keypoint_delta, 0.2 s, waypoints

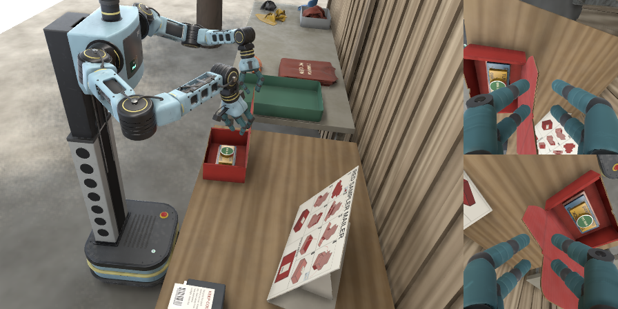R 69 689 1026, 29 94 19, -74 10 66, 25, tips 19 -21 131, 19 21 131, -19 21 131, -19 -21 131. L 131 724 1370, 22 93 -29, 97 -18 15, 26, tips 19 21 131, 19 -21 131, -19 -21 131, -19 21 131. Base. Camera 1770, 4 62 78, 100 -6 0

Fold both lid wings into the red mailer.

R527521474508496520486503501t500500500i500500500m500500500r500500500 L500501500504498501496500500t500500500i500500500m500500500r500501500 B500500500
